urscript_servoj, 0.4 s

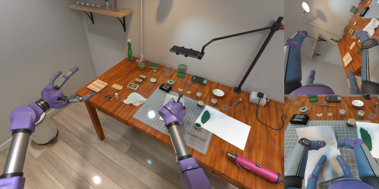R joints 10 -2 88 -19 -74 -153, 679 -383 52, 55 -53 -65, -82 -19 -54, 60, tips 0 -40 179, 40 0 179, 0 39 179, -39 0 179. L joints 17 18 89 95 -49 20, 780 225 296, 80 -60 -7, -58 -73 -37, 195, tips 0 110 179, 110 0 179, 0 -110 179, -110 0 179. Camera 101 -16 785, 72 -15 -68, -20 -98 0
servoj([0.1682, -0.0414, 1.5331, -0.3243, -1.2920, -2.6776]) # right
rq_move(177) # right
set_thumb([0.000, -0.040, 0.179]) # right
set_index([0.040, 0.000, 0.179]) # right
set_middle([0.000, 0.039, 0.179]) # right
set_ring([-0.039, 0.000, 0.179]) # right
servoj([0.2985, 0.3102, 1.5453, 1.6655, -0.8519, 0.3544]) # left
rq_move(0) # left
set_thumb([0.000, 0.110, 0.179]) # left
set_index([0.110, 0.000, 0.179]) # left
set_middle([0.000, -0.110, 0.179]) # left
set_ring([-0.110, 0.000, 0.179]) # left

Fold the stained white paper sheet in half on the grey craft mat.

servoj([0.1617, -0.0409, 1.5158, -0.3415, -1.2626, -2.6704]) # right
set_middle([0.000, 0.040, 0.179]) # right
set_ring([-0.040, 0.000, 0.179]) # right
servoj([0.2987, 0.3107, 1.5450, 1.6673, -0.8524, 0.3534]) # left
